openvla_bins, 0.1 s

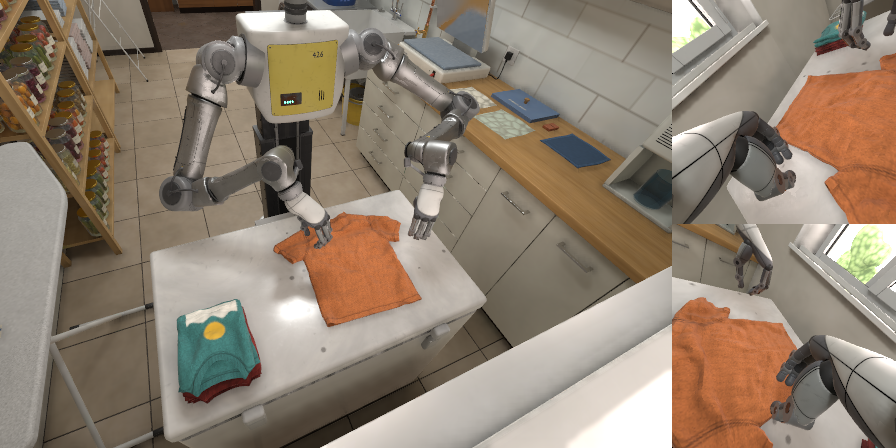R -62 32 913, -6 68 73, 85 42 -32, 30, tips 15 28 133, 24 73 135, 7 75 135, -11 76 132. L 240 14 980, -9 67 74, 21 -71 67, 17, tips 16 -36 133, 25 -69 134, 7 -71 135, -11 -73 131. Base. Camera 829, 9 -66 -74

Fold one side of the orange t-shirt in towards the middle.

138 124 133 128 123 124 65 128 133 127 128 125 127 128 127 128 128 128 128 129 136 121 126 137 138 67 128 128 128 128 128 128 128 128 128 128 128 128 128 128 128
